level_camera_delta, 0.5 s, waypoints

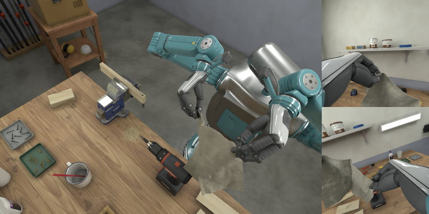R 153 509 331, 28 57 -77, -96 9 -28, 0, tips 14 39 125, 20 50 125, 4 47 126. L 209 404 175, -73 63 -25, 4 41 91, 0, tips 15 -41 123, 22 -54 125, 4 -55 124. Camera 886, 7 82 57, 100 -8 0

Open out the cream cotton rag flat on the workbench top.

R438517587565492515500t503519493i499488495m501494496 L510594594502541490500t502489496i499508497m500502499
